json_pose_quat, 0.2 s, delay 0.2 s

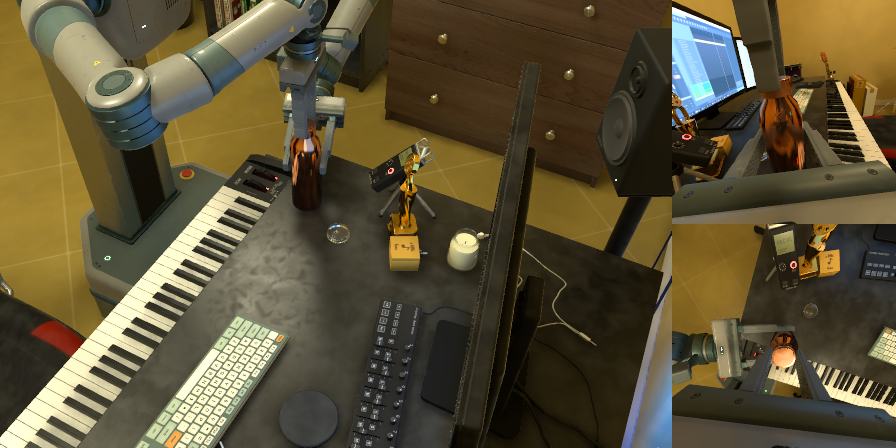R 574 -150 218, 0 0 -100, 19 -98 0, 42. L 578 -163 122, 33 -92 -21, -94 -34 0, 63. Camera 1095 -1058 1087, -30 60 -74, 89 46 1
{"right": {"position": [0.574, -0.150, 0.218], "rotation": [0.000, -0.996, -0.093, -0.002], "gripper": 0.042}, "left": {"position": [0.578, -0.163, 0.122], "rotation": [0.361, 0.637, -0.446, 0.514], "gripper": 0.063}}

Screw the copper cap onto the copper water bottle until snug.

{"right": {"position": [0.574, -0.150, 0.215], "rotation": [-0.001, -0.910, 0.416, -0.001], "gripper": 0.032}, "left": {"rotation": [0.359, 0.636, -0.448, 0.515], "gripper": 0.053}}
